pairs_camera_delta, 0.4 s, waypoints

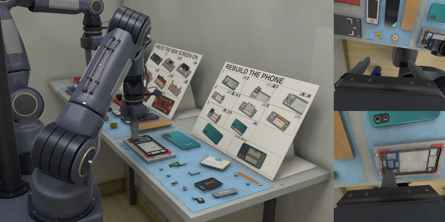R -112 86 1287, 0 95 31, 48 28 -83, 0. L -268 -162 1381, 0 95 31, 53 26 -80, 110. Base. Camera 515, 0 -95 -31

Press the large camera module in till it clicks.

R: position x=+0 y=+9 z=+3 grip=+1 | L: position x=+0 y=+0 z=+0 rotation rx=+0.1 ry=+0.0 rz=+0.0 | base forward=+0 left=+0 turn_left=+0.0
